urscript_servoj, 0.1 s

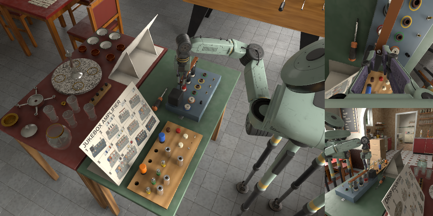R joints 69 106 -72 100 109 -104 -73, 681 -130 162, 0 0 -100, -95 -32 0, 16. Torso joints 620. Base. Camera 303 780 1189, 29 -53 -79, -89 -46 -2
servoj([1.2022, 1.8433, -1.2619, 1.7508, 1.9042, -1.8108, -1.2682])
rq_move(222)
set_torso([0.620])
set_base([0.000, 0.000, 0.0000])

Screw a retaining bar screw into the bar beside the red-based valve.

servoj([1.2122, 1.8453, -1.2658, 1.7594, 1.9062, -1.8039, -1.7535])
